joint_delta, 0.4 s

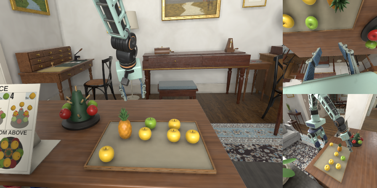R joints 39 49 22 92 -7 14 -36, 666 -212 152, 50 2 -87, -22 97 -11, 70. Torso joints 423. Base. Camera -77 -361 417, 93 14 -33, 14 -99 -5

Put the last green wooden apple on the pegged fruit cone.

R585587531422524524482500
